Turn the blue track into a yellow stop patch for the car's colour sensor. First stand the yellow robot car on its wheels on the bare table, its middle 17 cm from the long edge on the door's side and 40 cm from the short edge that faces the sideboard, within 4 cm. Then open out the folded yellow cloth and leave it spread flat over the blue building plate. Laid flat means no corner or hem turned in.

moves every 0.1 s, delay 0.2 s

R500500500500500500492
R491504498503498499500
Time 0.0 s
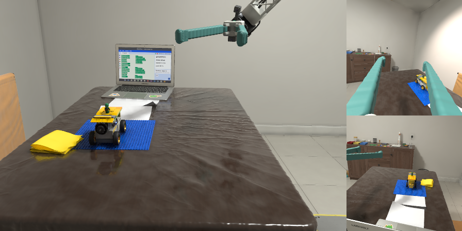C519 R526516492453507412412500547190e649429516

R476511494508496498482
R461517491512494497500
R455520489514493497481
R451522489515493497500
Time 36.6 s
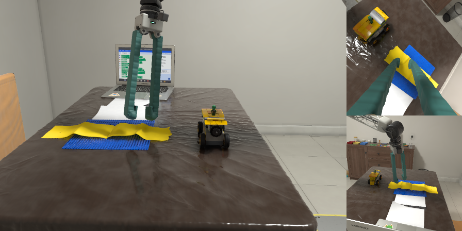C519 R472577473490596475419477446044e605443476

R498500501510486509500
R497501501510486509500
R498500501510486509500
R498502500510487508500
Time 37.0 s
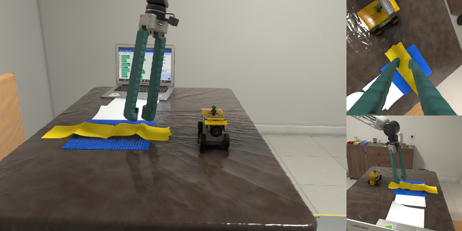C519 R471577473481597486436477427044e612437470

R498500500510487509500
R497502500510486509500
R497500500510486509500
R497501500510486508500
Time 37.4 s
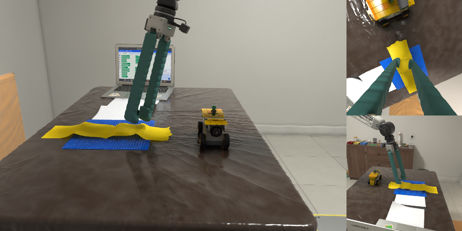C519 R470578473471595495455481412044e620432466

R498500501510486509500
R497501501510487509500
R498502500509487508500
R498503499508488507500
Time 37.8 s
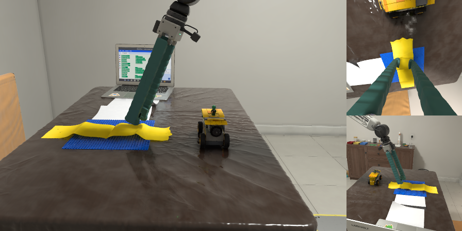C519 R468579474459591501476491403044e627427463

R499509500507490506500
R500516500505493504500
R501519501502497502500
R502518501
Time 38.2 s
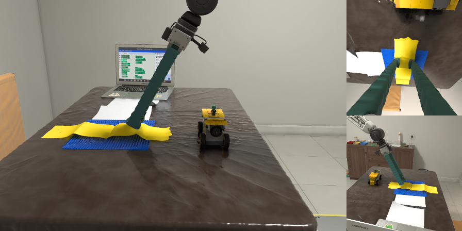C519 R468583473451587504492500400044e630426462

R502512500500500500500
hold
hold
hold
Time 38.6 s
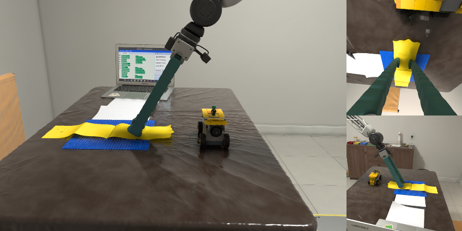C519 R469587473450586504492500400044e629426462

hold
hold
R498488500
R494473501
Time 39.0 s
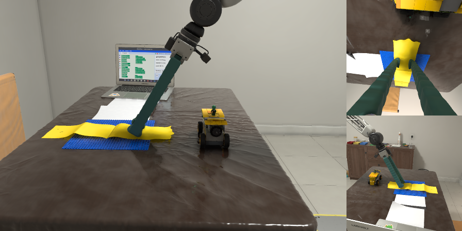C519 R469587473450587504492500400044e629426462

R479467502500500502500
R462474503
R450485503500500503500
R446494503500500504500
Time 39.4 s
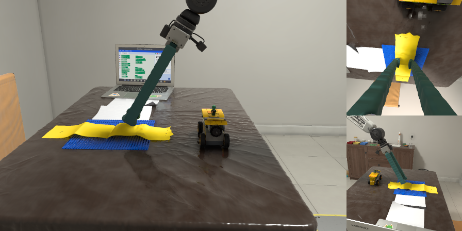C519 R460576474449586504492500400044e628427462

R445502504500500504500
R444506504501500505500
R446510504501500505500
R450512503500500505500
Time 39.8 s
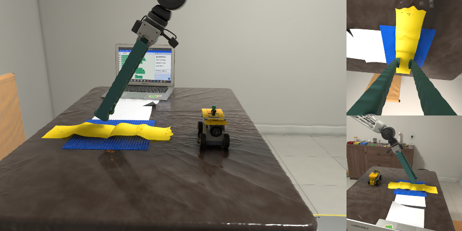C519 R436575476447585504493500400044e611437463

R461517503
R473520501500500504500
R486521500
R495519500
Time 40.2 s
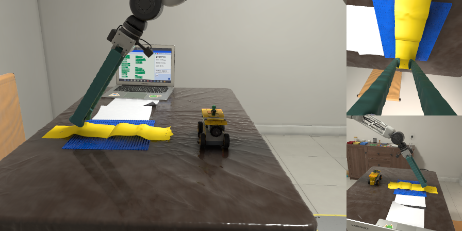C519 R419582477445583504493500400044e597448464

R499512500
hold
hold
hold
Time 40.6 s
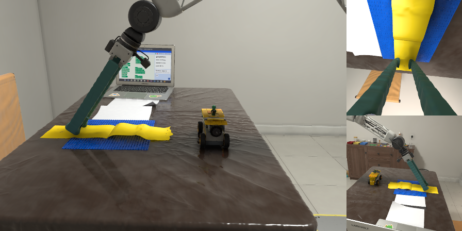C519 R418587477443582504493500400044e596449464

R501489500
R502474500500500500516
R509459500
R516455499500500500536
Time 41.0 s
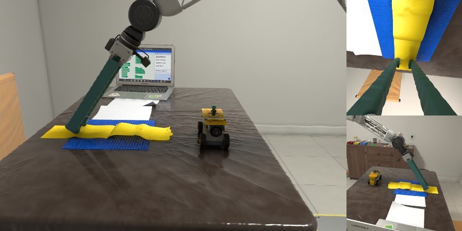C519 R418582477442582504493500400044e598447464

R522451499
R524454498500500499540
R523460499500500499540
R518468499500500499533
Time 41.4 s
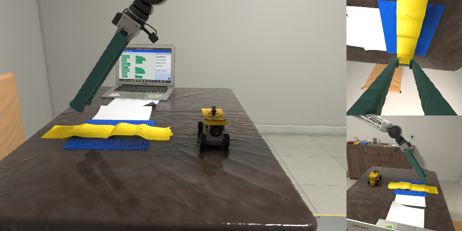C519 R427562477442581504493500400062e610438463

R510482500
R504494499
R500500500
hold
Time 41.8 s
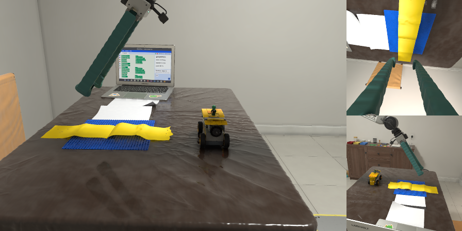C519 R432553476443582504493500400095e616434463

hold
hold
hold
hold
